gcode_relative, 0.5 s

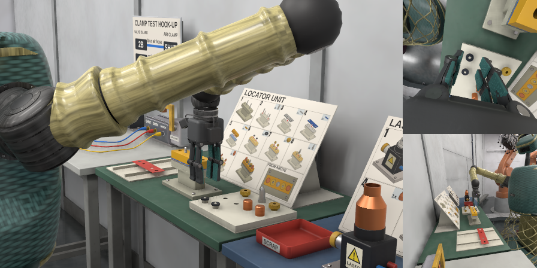R 569 -124 98, 0 1 -100, 98 -17 -1, 38. Camera -412 -1201 520, 65 73 -21, 74 -67 0

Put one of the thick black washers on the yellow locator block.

G91 G1 X-0.8 Y-2.3 Z-5.3
